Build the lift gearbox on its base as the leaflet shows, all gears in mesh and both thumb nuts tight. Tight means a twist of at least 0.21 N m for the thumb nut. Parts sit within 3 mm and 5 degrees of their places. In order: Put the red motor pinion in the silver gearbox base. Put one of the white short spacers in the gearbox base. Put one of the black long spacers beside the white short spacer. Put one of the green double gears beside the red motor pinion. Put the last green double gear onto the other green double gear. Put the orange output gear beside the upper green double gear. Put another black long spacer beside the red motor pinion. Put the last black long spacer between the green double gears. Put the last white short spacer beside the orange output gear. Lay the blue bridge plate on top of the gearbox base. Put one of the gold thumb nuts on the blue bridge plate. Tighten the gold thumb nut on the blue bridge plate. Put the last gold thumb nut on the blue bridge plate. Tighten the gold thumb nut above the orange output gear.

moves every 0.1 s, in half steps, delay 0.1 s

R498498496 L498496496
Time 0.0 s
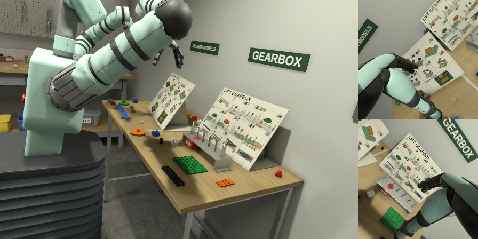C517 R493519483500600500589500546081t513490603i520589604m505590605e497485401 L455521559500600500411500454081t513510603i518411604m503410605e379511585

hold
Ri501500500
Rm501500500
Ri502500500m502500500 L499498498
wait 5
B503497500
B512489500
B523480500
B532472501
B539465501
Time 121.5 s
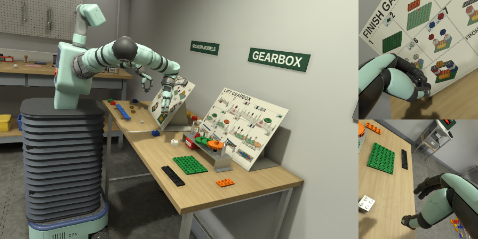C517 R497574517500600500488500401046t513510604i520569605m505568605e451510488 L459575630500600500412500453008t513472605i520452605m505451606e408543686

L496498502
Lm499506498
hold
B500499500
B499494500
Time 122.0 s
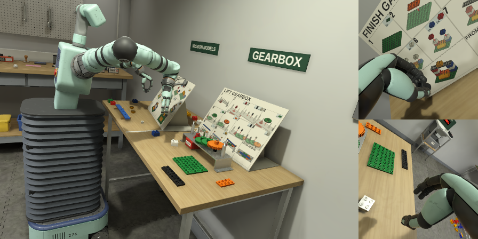C517 R497574517500600500488500401046t513510604i520569605m505568605e451511488 L459576630500600500412500453009t513473605i519452605m505452606e408544686

B499486500
B498478500
B498470500
B497463500
B496457501
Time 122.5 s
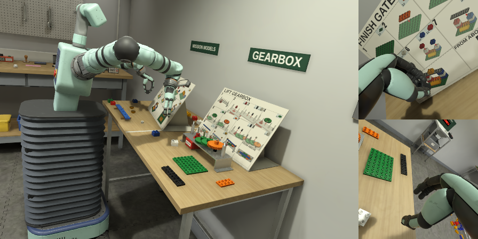C517 R501574507500600500488500401046t513510604i520569605m505568605e455511479 L463575620500600500412500453009t513473605i519452605m505452606e411544677

B496451501
B496446500
B495442500
B495438500
B495434500
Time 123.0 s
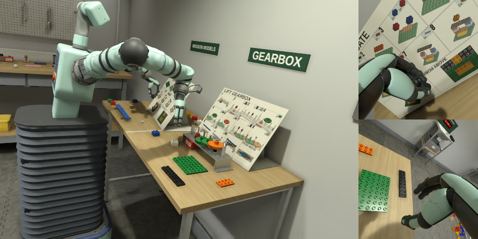C517 R513574480500600500488500401046t513510604i520569605m505568605e466511453 L475576593500600500412500453009t513473605i519452605m505452606e422544652

B494432500
Lt499489497i500504499m500507497 B494432500
B494431501
B494431501
B495432500
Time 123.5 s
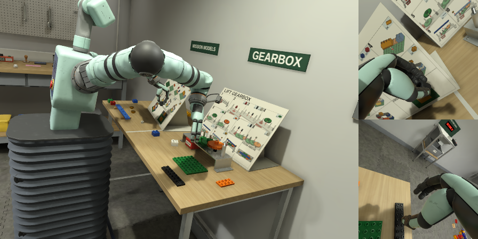C517 R528574444500600500489500401046t513510604i520569605m505568605e481511419 L490576557500600500412500452009t513473605i520452605m505452606e437544617

B495434500
Lt500488496i499505498m500507496 B495437500
B495442500
B495446500
B496451501
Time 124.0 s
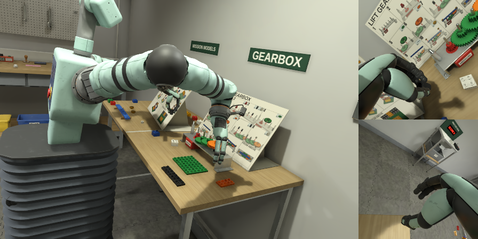C517 R543574412500600500489500401046t513510604i520569605m505568605e496510386 L505576525500600500412500452009t512473605i520452605m506452606e452544584

B497457501
B497463500
B497470500
B498477500
B499485500
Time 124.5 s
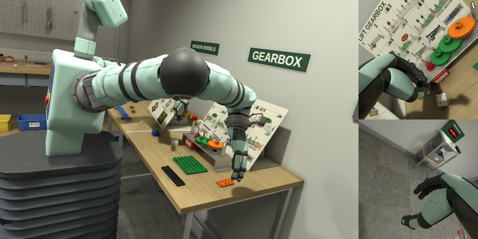C517 R551574393500600500489500401046t513510604i520569605m505568605e505510365 L513576506500600500412500452009t512473605i520452605m506452606e460544564

Lt501487496 B500493500
hold
hold
hold
hold
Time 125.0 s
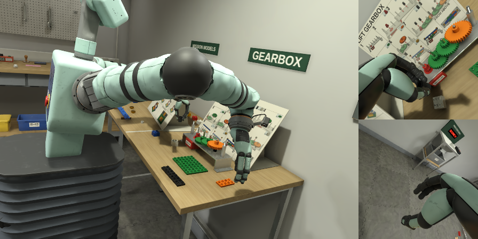C517 R552574391500600500489500401046t513510604i520569605m505568605e507510361 L514576504500600500412500452009t513473605i520452605m506452606e462544560

R498498496 L501496497
L513494509
L528492522
L545490530
L556488536t501486496
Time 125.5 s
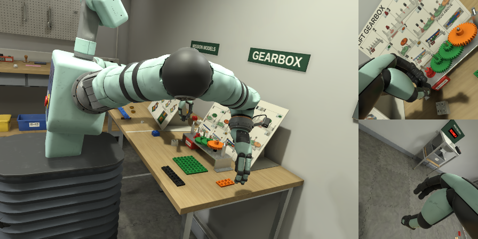C517 R552574391500600500489500401046t513510604i520569605m505568605e507510361 L519575507499600500412500452009t513473605i520452605m506452606e462545560

L565486540t502485495i498506498m499508496e505522487
L568488541t502484495
L555504534
L539518526
L521526517
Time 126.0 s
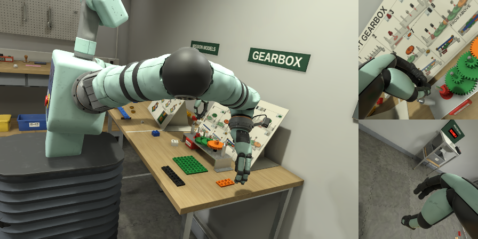C517 R552574391500600500489500401046t513510604i520569605m505568605e507510361 L536574516499600500412499452009t514473605i520452605m505452606e464549556

L505526506
L498514501t500487496i499506498m500507497
Lt500489496i499505498
Lm500506497
hold
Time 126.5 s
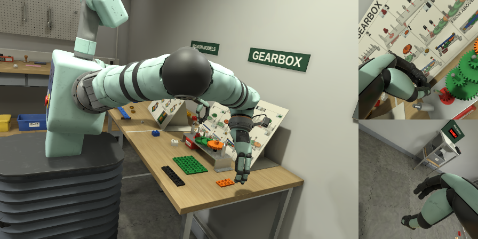C517 R552574391500600500489500401046t513510604i520569605m505568605e507510361 L539579518500600500412500452009t514473605i520452605m506452606e463552556

Lt500488497
hold
L495498498
L492502497499498498500
L492504497
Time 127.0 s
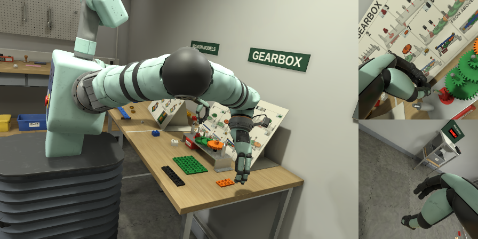C517 R552574391500600500489500401046t513510604i520569605m505568605e507510361 L538579517500600500412500452009t513473605i520452605m506452605e463552556

L495506498
L497506499
L498506501
L496508502
L496508502
